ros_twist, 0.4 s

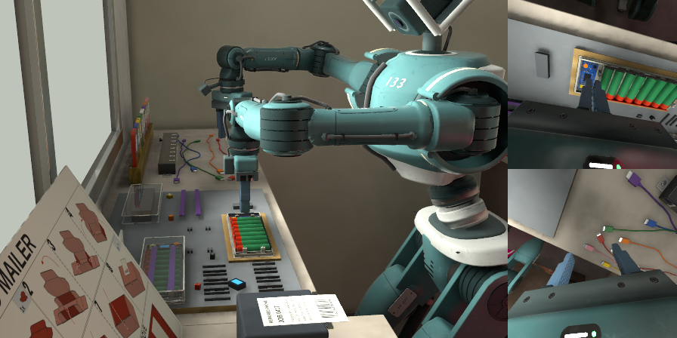R 403 -401 133, 0 0 -100, 67 -74 -1, 70. L 403 -62 50, 1 0 -100, 0 100 0, 4. Base. Camera 517 1170 485, -10 -96 -27, -99 11 0

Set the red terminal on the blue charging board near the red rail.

right_twist: {linear: {x: 0.000, y: 0.000, z: 0.000}, angular: {x: 0.00, y: 0.00, z: 0.00}}
right_gripper: {position: 0.070}
left_twist: {linear: {x: 0.022, y: 0.058, z: 0.051}, angular: {x: 0.00, y: 0.00, z: 0.24}}
left_gripper: {position: 0.015}
cmd_vel: {linear: {x: 0.000, y: 0.000}, angular: {z: 0.000}}
